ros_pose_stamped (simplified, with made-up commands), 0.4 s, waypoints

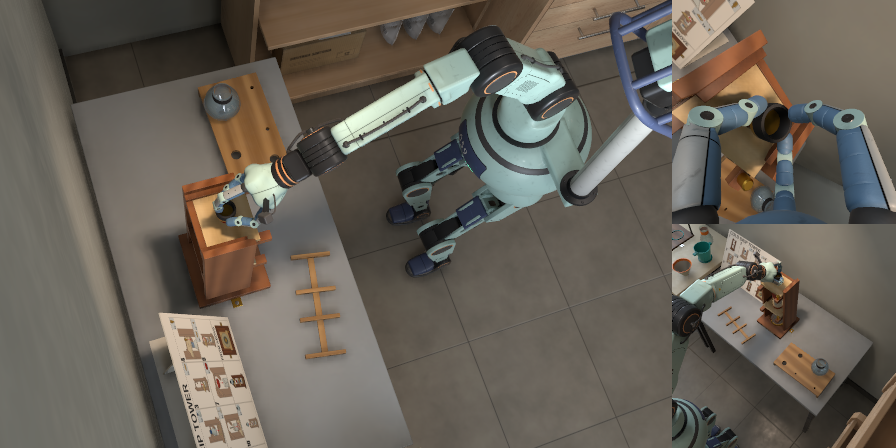R 745 81 412, 74 0 -67, 34 -87 37, 32, tips 0 -28 147, 12 7 142, -26 16 147. Base. Camera 916 597 1945, -23 -26 -94, -93 33 14
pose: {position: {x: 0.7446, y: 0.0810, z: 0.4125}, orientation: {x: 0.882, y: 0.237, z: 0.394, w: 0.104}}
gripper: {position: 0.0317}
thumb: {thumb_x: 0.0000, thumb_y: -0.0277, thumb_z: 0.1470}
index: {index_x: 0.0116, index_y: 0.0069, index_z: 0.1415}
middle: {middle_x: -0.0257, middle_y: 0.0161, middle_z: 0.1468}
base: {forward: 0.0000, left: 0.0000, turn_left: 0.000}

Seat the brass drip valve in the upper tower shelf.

pose: {position: {x: 0.7426, y: 0.0799, z: 0.4110}, orientation: {x: 0.879, y: 0.237, z: 0.400, w: 0.108}}
gripper: {position: 0.0163}
thumb: {thumb_x: 0.0000, thumb_y: -0.0150, thumb_z: 0.1426}
index: {index_x: 0.0110, index_y: 0.0068, index_z: 0.1413}
middle: {middle_x: -0.0146, middle_y: 0.0001, middle_z: 0.1404}
base: {forward: 0.0001, left: 0.0000, turn_left: 0.000}
